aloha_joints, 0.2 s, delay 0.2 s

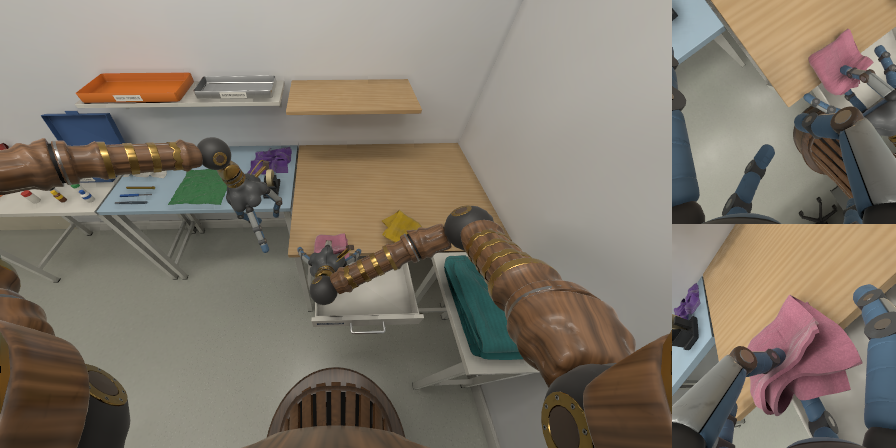R joints 17 64 -128 105 0 -90 -59, 628 27 817, 82 -3 -57, -57 2 -82, 8, tips 0 -11 179, 116 0 177, 0 17 179, -116 0 177. L joints 55 94 -111 106 -84 56 -31, 662 244 989, 5 -26 -97, 20 -94 26, 44, tips 0 32 179, 146 0 158, 0 -32 179, -146 0 157. Torso joints 422. Base. Head 0 52. Camera 113 2 1659, 61 0 -79, 0 -100 0
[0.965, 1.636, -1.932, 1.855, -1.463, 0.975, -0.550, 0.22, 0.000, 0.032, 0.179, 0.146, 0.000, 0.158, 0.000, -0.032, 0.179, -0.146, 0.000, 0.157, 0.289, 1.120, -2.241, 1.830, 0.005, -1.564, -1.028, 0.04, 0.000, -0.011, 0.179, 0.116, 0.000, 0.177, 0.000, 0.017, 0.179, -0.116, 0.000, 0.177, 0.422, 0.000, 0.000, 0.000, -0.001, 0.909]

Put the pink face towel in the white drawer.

[0.965, 1.636, -1.932, 1.855, -1.463, 0.975, -0.549, 0.22, 0.000, 0.032, 0.179, 0.147, 0.000, 0.157, 0.000, -0.032, 0.179, -0.145, 0.000, 0.158, 0.323, 1.159, -2.213, 1.916, 0.064, -1.571, -1.064, 0.00, 0.000, 0.018, 0.159, 0.115, 0.000, 0.177, 0.000, -0.022, 0.150, -0.116, 0.000, 0.177, 0.422, 0.000, 0.000, 0.000, 0.000, 0.909]
